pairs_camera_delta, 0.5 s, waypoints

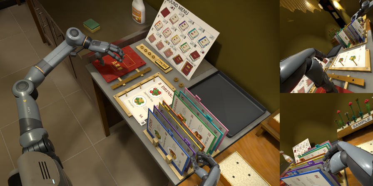R 208 235 891, -38 -46 80, 91 -35 23, 8, tips 16 34 124, 25 59 125, 6 59 125, -14 60 121. L -146 -164 1261, 49 60 63, -85 16 50, 96, tips 17 13 122, 29 -106 123, 6 -107 125, -18 -107 121. Base. Camera 1042, -1 -61 -79

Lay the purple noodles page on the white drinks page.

R: position x=-17 y=-9 z=+19 rotation rx=+0.9 ry=+1.3 rz=-1.0 grip=-1 thumb thumb_x=+0 thumb_y=+0 thumb_z=+0 index index_x=+0 index_y=+0 index_z=+0 middle middle_x=+0 middle_y=+0 middle_z=+0 ring ring_x=+0 ring_y=+0 ring_z=+0 | L: position x=+0 y=+0 z=+0 thumb thumb_x=+0 thumb_y=+0 thumb_z=+0 | base forward=+0 left=+0 turn_left=+0.0
